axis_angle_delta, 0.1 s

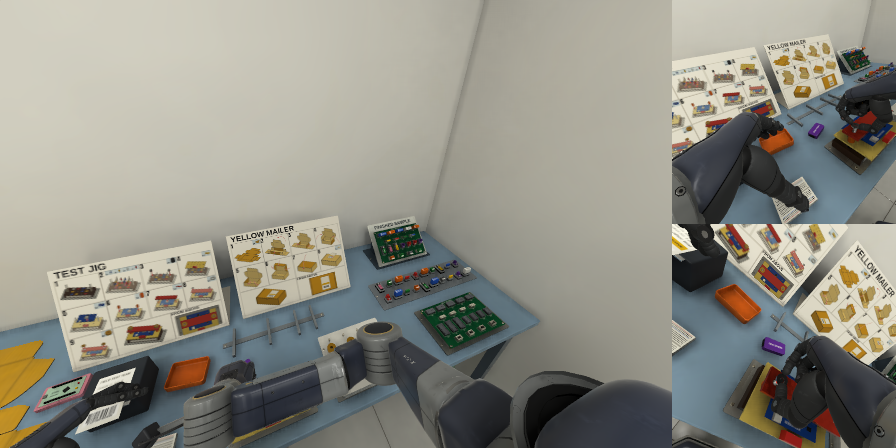R 409 106 97, -1 -2 -100, 100 1 -1, 6, tips 18 31 107, 19 60 108, 6 44 64, -10 42 58, -22 41 53. L 412 304 147, 0 -56 -83, -94 29 -19, 96, tips 15 12 123, 21 -106 124, 4 -106 125, -13 -107 122, -28 -104 102. Base. Camera 117 -29 715, 80 -30 -53, -35 -94 0

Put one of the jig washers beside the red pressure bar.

right position: 0.0 -0.1 -0.3; gripper: 0.0; thumb: 0.0 0.3 -0.2; index: 0.1 -0.5 -0.3; middle: 0.0 0.0 0.0; ring: 0.0 0.0 0.0; little: 0.0 0.0 0.0
left position: 0.0 0.0 0.0
base: 0.0 0.0 0.0
